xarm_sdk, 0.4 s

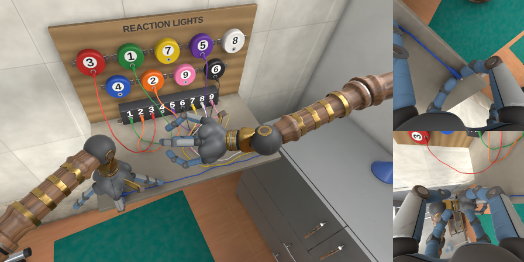R 611 85 237, 52 78 -34, -72 19 -67, 55, tips 0 -37 179, 38 0 179, 0 37 179, -37 0 179. L 601 284 4, -1 0 -100, -100 1 1, 19, tips 0 20 163, 144 0 159, 0 -19 163, -145 0 158. Base. Camera 169 184 821, 60 -24 -77, -33 -94 4
right.set_servo_cartesian([611.1, 85.4, 237.0, -116.9, 41.6, -52.1])
right.set_gripper_position(240)
right.move_thumb(0.0, -37.4, 178.8)
right.move_index(37.5, 0.0, 178.7)
right.move_middle(0.2, 37.4, 178.8)
right.move_ring(-37.1, 0.0, 179.0)
left.set_servo_cartesian([601.4, 283.6, 3.8, 179.6, 0.0, -90.4])
left.set_gripper_position(84)
left.move_thumb(0.0, 19.7, 162.6)
left.move_index(144.1, 0.2, 159.4)
left.move_middle(0.0, -19.2, 162.9)
left.move_ring(-145.4, 0.1, 158.0)
base.move(0.0, 0.0, 0.0)

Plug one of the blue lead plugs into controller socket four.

right.set_servo_cartesian([611.0, 85.4, 237.1, -116.9, 41.6, -52.1])
right.set_gripper_position(243)
right.move_thumb(0.0, -37.0, 178.7)
right.move_index(37.7, -0.1, 178.6)
right.move_middle(0.2, 37.7, 178.8)
right.move_ring(-36.9, 0.0, 178.9)
left.set_servo_cartesian([601.6, 283.3, -1.4, 179.7, 0.0, -90.4])
left.set_gripper_position(85)
left.move_thumb(0.0, 19.8, 162.5)
left.move_index(146.6, 0.2, 156.9)
left.move_middle(-0.1, -19.9, 163.3)
left.move_ring(-145.0, 0.2, 158.3)
